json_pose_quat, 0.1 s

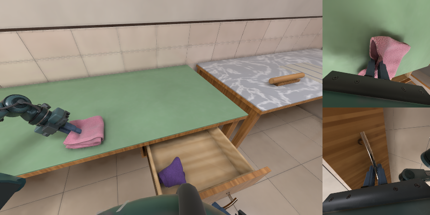R 253 -161 704, 64 57 -51, -46 -24 -85, 9. L 385 440 840, 26 -43 -86, 45 -74 51, 9. Base. Camera 112 15 1274, 75 14 -65, 18 -98 0
{"right": {"position": [0.253, -0.161, 0.704], "rotation": [0.461, -0.769, 0.407, -0.175], "gripper": 0.009}, "left": {"position": [0.385, 0.440, 0.840], "rotation": [0.254, 0.929, 0.259, 0.071], "gripper": 0.009}, "base": [0.000, 0.000, 0.000]}

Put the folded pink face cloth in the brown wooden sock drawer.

{"right": {"position": [0.253, -0.160, 0.705], "rotation": [0.463, -0.768, 0.407, -0.174], "gripper": 0.000}, "left": {"position": [0.385, 0.440, 0.837], "rotation": [0.252, 0.930, 0.261, 0.065], "gripper": 0.004}}
